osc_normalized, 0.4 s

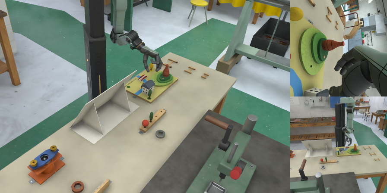R 197 -375 143, -6 -64 -77, 99 -11 1, 45, tips 19 24 149, 31 88 150, 8 88 150, -13 49 80. Base. Camera -468 -1776 1121, 32 72 -62, 93 -35 8

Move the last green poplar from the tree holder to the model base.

[-0.184, -0.564, 0.052, 0.011, 0.001, -0.462, 0.22, 0.000, 0.000, 0.000, 0.000, 0.000, 0.000, 0.000, 0.000, 0.000, 0.000, 0.000, 0.000, 0.000, 0.000, 0.000]
